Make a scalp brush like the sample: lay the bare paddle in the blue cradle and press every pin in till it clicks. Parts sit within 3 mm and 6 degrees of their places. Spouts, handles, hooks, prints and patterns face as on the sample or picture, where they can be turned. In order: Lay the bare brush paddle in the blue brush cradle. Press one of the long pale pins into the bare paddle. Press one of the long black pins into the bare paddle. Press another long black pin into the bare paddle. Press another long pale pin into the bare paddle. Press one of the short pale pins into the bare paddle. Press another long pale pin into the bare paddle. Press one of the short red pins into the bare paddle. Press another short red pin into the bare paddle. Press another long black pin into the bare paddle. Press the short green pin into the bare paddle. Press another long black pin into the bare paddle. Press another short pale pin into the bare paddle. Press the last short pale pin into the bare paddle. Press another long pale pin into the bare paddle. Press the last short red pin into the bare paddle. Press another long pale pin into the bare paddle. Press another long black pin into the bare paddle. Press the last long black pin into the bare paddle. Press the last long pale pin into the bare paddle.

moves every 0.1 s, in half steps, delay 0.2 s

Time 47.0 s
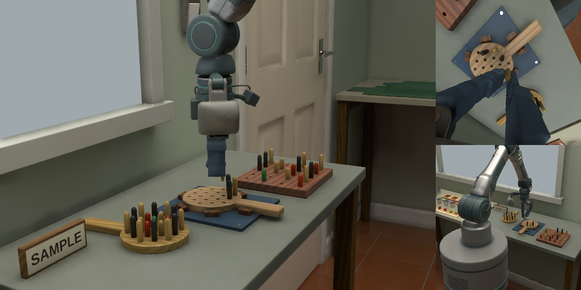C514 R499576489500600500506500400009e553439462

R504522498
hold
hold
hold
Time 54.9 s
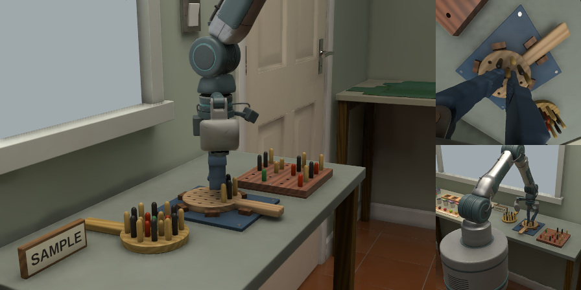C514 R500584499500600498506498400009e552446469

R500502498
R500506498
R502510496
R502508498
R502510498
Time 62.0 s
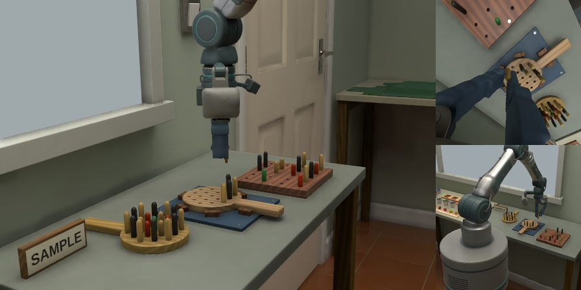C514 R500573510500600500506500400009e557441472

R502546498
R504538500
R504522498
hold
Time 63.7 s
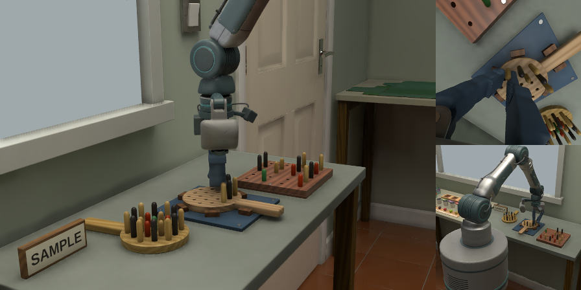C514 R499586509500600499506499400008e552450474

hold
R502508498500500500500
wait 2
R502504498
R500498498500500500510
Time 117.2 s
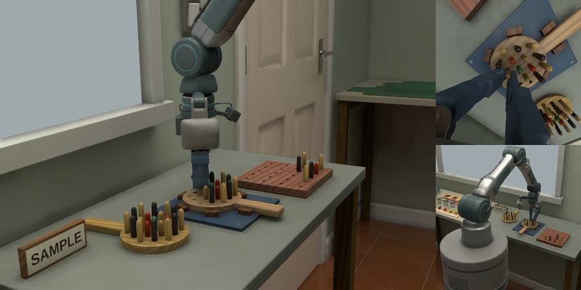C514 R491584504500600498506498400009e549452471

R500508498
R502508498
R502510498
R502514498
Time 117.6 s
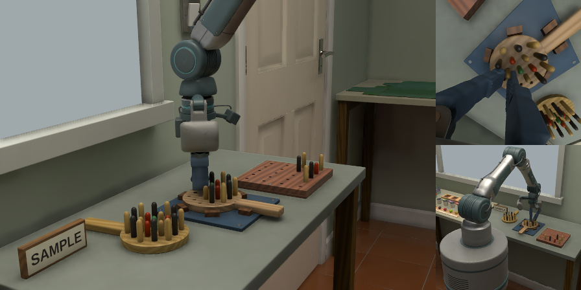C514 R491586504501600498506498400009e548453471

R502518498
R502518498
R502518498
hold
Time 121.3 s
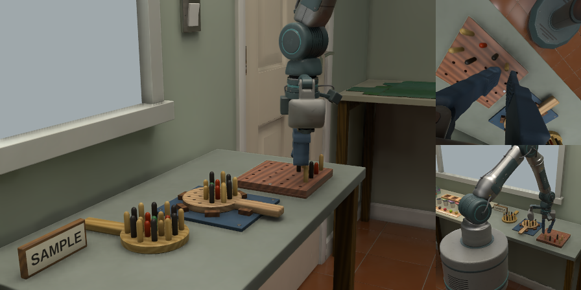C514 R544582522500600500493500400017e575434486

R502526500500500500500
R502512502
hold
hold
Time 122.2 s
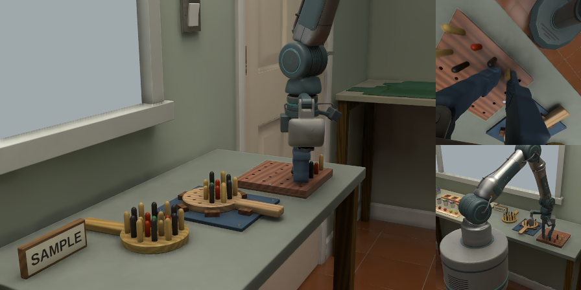C514 R544588522500600500493500400017e573439489

hold
hold
R502482496
R502452498
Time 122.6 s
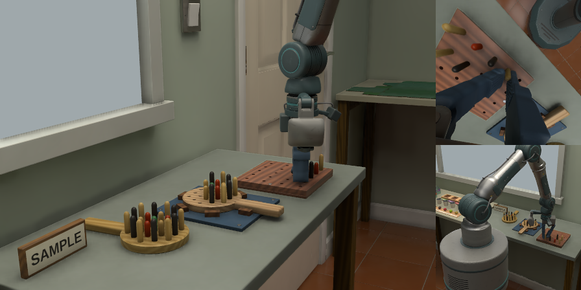C514 R544588522500600500493500400009e573439489

R498428496
R494424494
R477440483
R452458469500496498500
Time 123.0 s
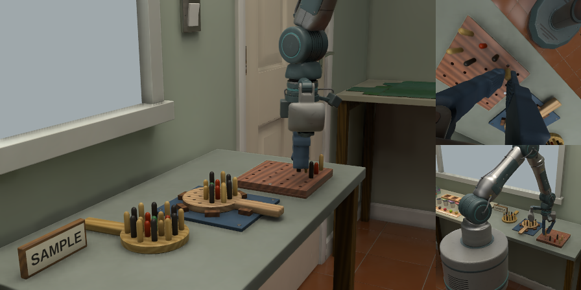C514 R544577522500600500493500400009e576431484

R427478455
R415490445500494500500
R411496442498494502500
R410496444498492502500
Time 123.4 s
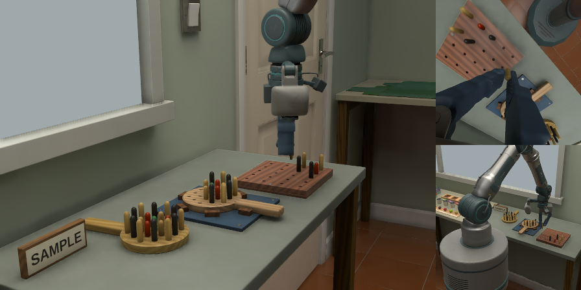C514 R529572513501600500496500400009e571430477

R410498445500494502500
R411498443500494502500
R412498442500494502500
R410496444498494502500
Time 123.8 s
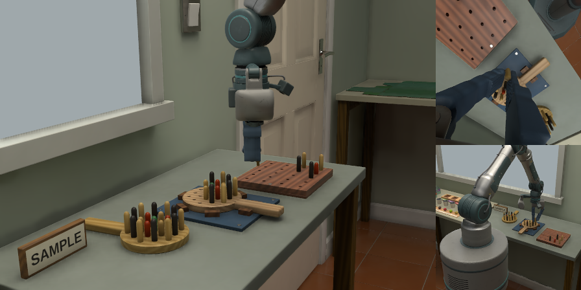C514 R513572504501600500500500400009e562433469

R413498445500494502500
R415496448500494502500
R432502456500494502500
R451508470
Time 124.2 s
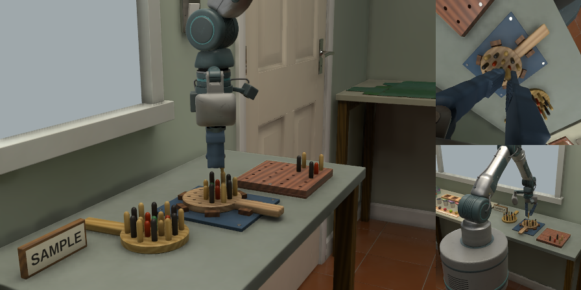C514 R495572493500600500504500400009e553438463

R475524483
R490540493
R502548498
R504546500
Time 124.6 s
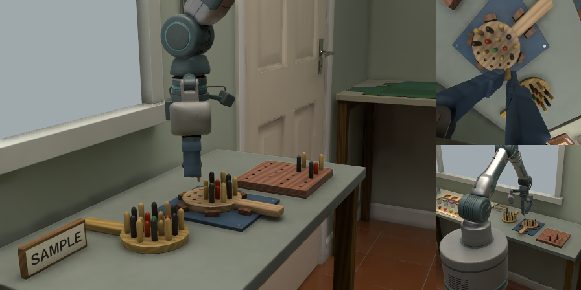C514 R488576489500600500506500400009e549444461

R504530500
R504514498
hold
hold
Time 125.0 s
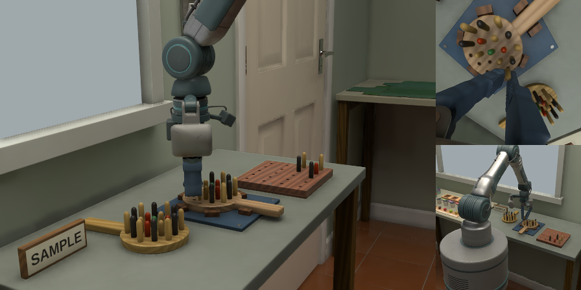C514 R488583489500600500506500400009e546448462

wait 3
R502498500
hold
hold
R502502500
R502506500
R502508500500498500500
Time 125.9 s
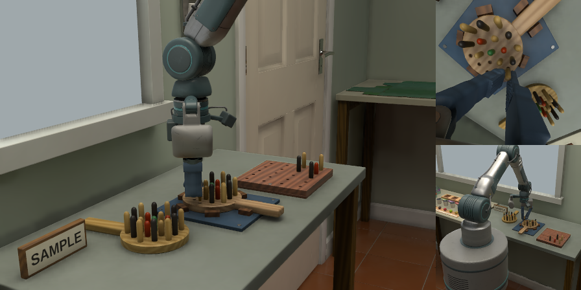C514 R488584489500600500506500400009e546448462

R502508498
R502510498
R502514498
R502516500
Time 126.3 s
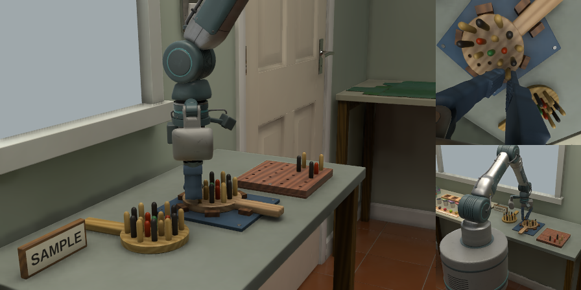C514 R488585489500600500507500400009e546449462

R502516500
R502512500
R502510500500500500500
hold
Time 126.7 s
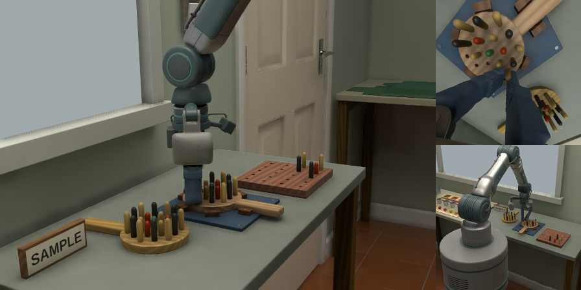C514 R488587489500600500506500400009e545451463

hold
R502504498
R502500498500500502510
R502500498500500502508
hold
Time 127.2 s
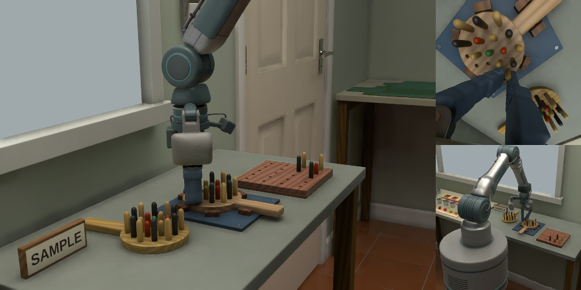C514 R488587489500600500506500400008e545451462

hold
R502492500500500500500
R502474498
R500454498
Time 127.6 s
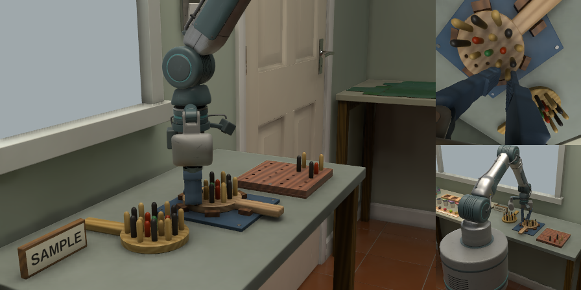C514 R488587489500600500506500400017e545450462

R504442500
R514446507
R542462529500504500500
R573480551500508500500
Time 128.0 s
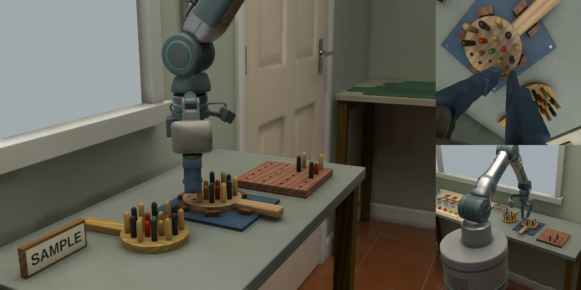C514 R488579489500600500506500400017e549444461

R594494570500510500500
R599498574500508500500
R600498575500508498500
R601498573500510498500
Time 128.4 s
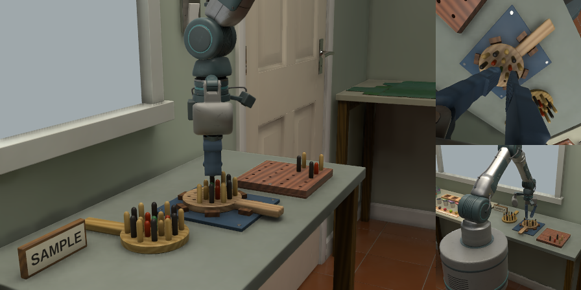C514 R502575499500600500501500400017e557438469

R600496572502510498500
R599498572502508500500
R599498572502508500500
R600498573500510498500
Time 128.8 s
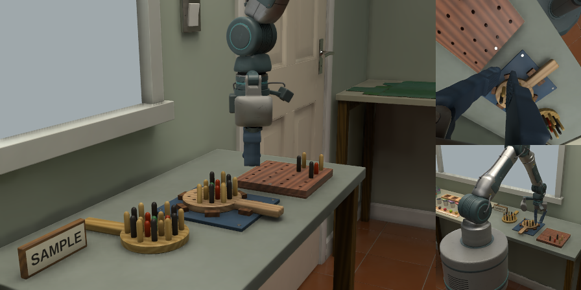C514 R522575514500600500495500400017e567434478

R599500572502510498500
R596506570502508498500
R580512556502506498500
R559516542500506498500
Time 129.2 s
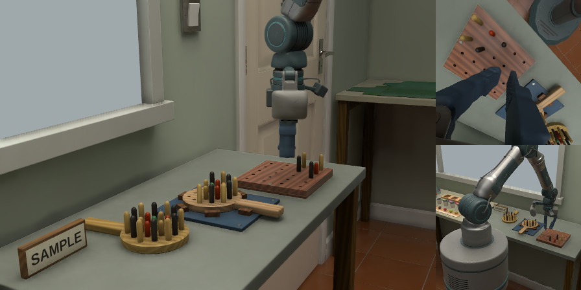C514 R544576531500600500488500401017e578433488

R531512520
R513504506502502500500
R502498498
hold
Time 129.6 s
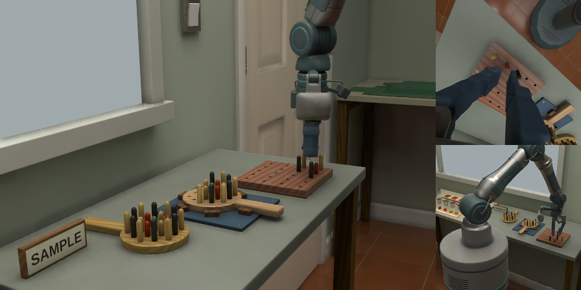C514 R552579537500600499486499401017e582435492

hold
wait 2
R499496496
hold
hold
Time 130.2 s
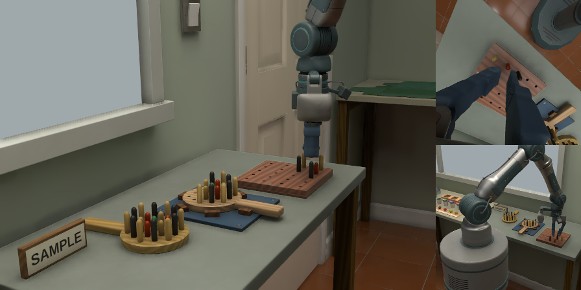C514 R552579537500600500486500401017e582435492

hold
R502518498
R502536498
R502550498
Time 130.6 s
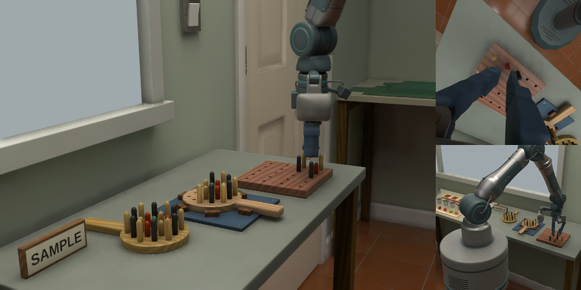C514 R552579536500600500486500401017e582436492

R500542498
R502528498
R504512499
hold
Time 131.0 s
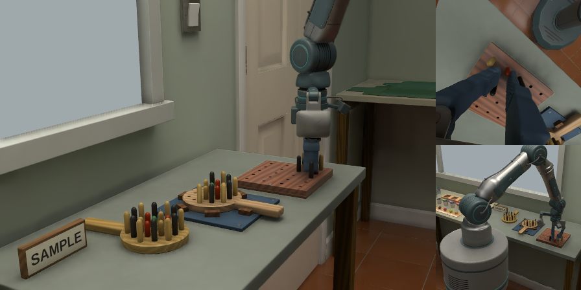C514 R552589536500600500486500401017e579442496

hold
hold
R502498498500500500484
hold
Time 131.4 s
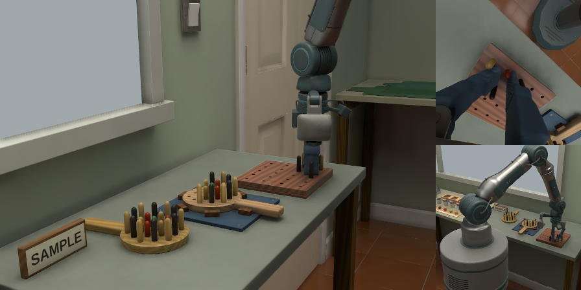C514 R552589537500600500486500401017e579442496

hold
hold
hold
hold
R500480498
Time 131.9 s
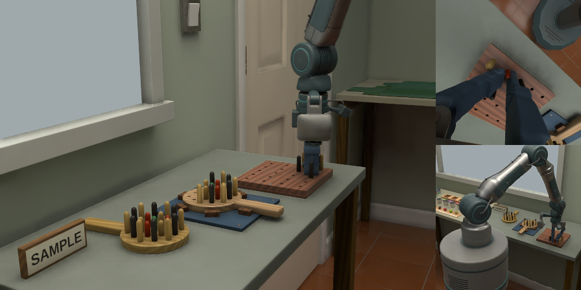C514 R553589537500600500486500401009e579442496

R500448498
R497424496
R495420493
R475436479500498500500
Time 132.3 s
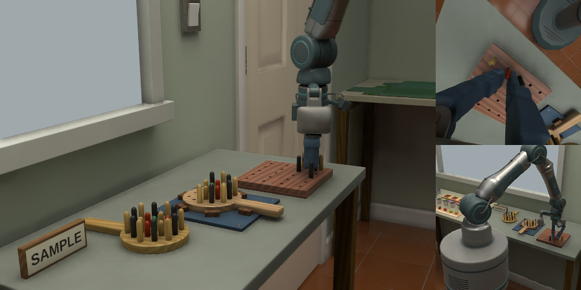C514 R552581537500600500486500401009e581437493

R444458463500494500500
R416478447498492500500
R402490440498490500500
R397494437498490500500
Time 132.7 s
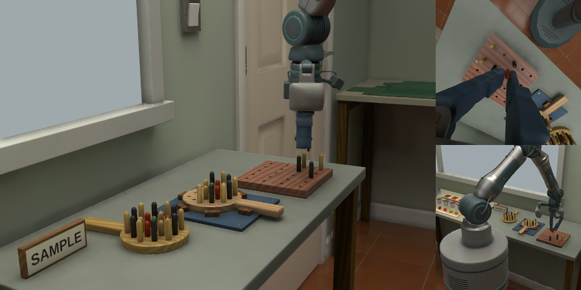C514 R543572531500600500489500401009e578431486

R398496435498490500500
R397498435498490502500
R398498436498490502500
R397498436500490502500
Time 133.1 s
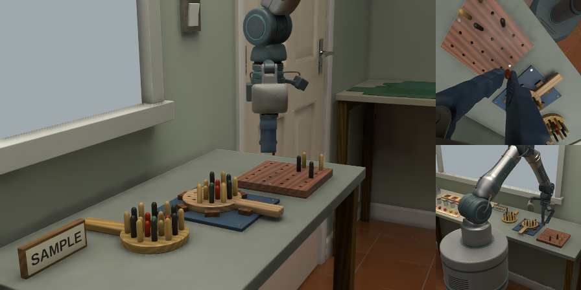C514 R519572517501600499497499400009e567434478

R397496436500492502500
R400498437500492502500
R405496441498492502500
R421502450498492502500
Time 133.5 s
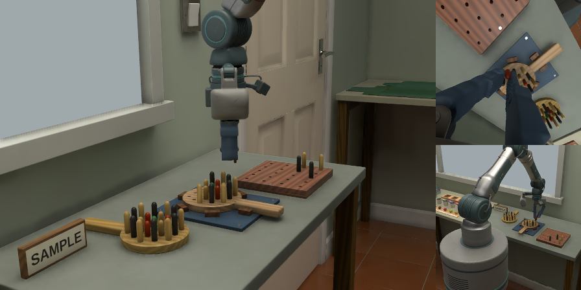C514 R501572506501600499502499400009e557439470

R443510464498494502500
R471526479500496502500
R490544491
R500550498
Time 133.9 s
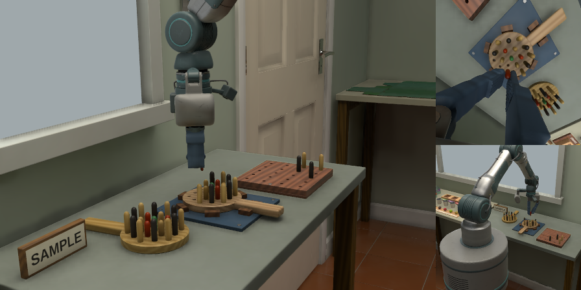C514 R488574499501600498506498400009e550445466

R504548500
R504534500
hold
hold
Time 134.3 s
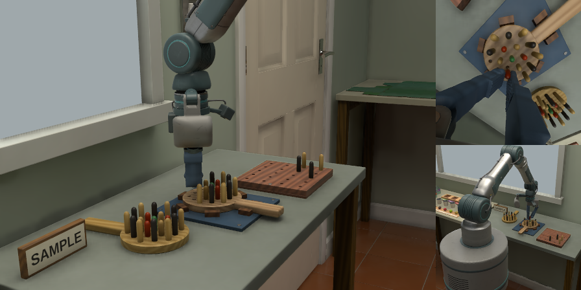C514 R488584499500600498506498400009e547451468

hold
hold
R502500498
R504502500
R504502500
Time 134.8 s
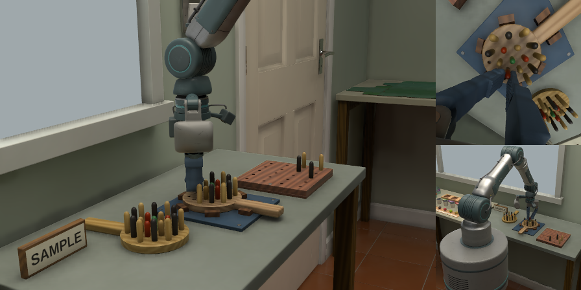C514 R488584499500600498506498400009e547452468

R502504500
R502506498
R502508498
R502510498
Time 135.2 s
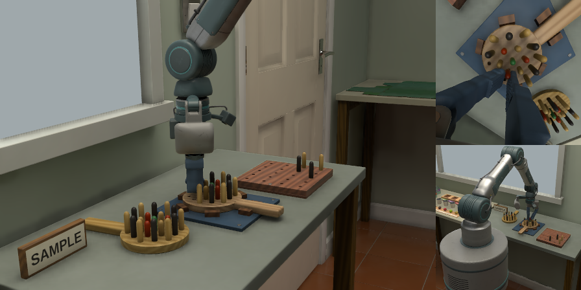C514 R488586499500600498506498400009e547453468

R502514498
R502518498
R502518498
hold
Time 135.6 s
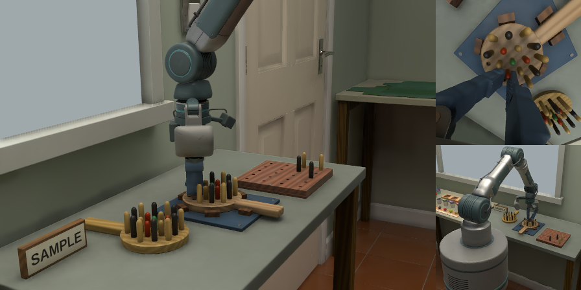C514 R488587499500600498506498400009e546454468

hold
R502504498
R502500498500500500510
R502498496500500500508
hold
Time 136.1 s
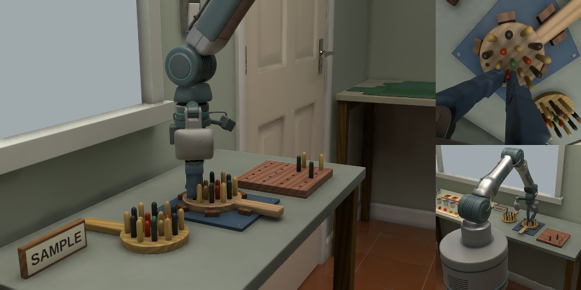C514 R488588499500600498506498400009e546454468

hold
R502496498
R502476496
R502452496
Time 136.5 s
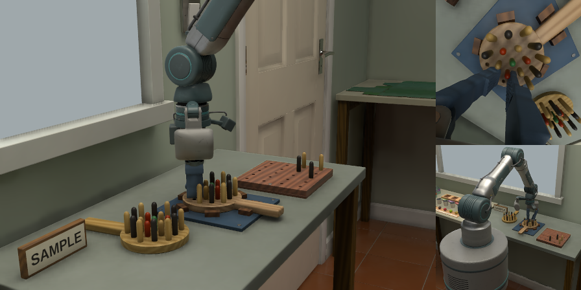C514 R488588498500600498506498400017e546454468

R504436500
R513440509500502500500
R536460530500508500500
R563478554500514500500
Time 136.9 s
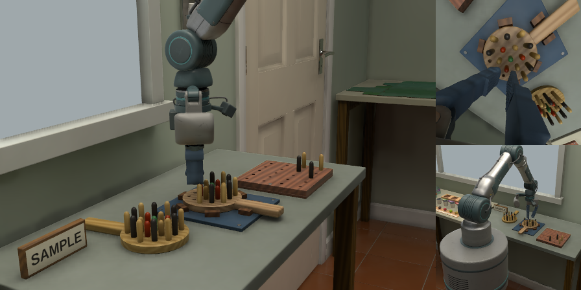C514 R489578499500600498506498400017e550447467

R585494572500518498500
R591496578500518498500
R593498579502518500500
R592496578502518500500
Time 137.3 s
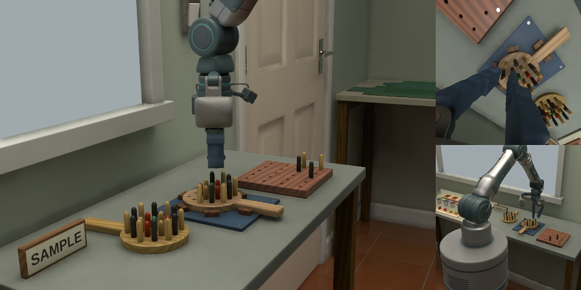C514 R504575511500600498495498400017e557442474

R592498577502518500500
R591498577502518498500
R591498576502518498500
R592498575502518498500
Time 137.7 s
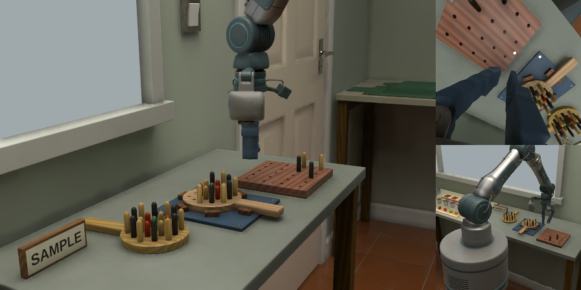C514 R522575527499600499483499402017e567439484

R591500575502518500500
R588504574502518500500
R574512561502514499500
R553516544502510499500
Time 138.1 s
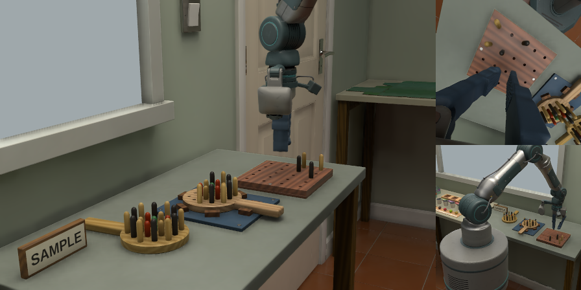C514 R542576545500600499469499405017e577440493

R528510522502506499500
R511502507
hold
hold
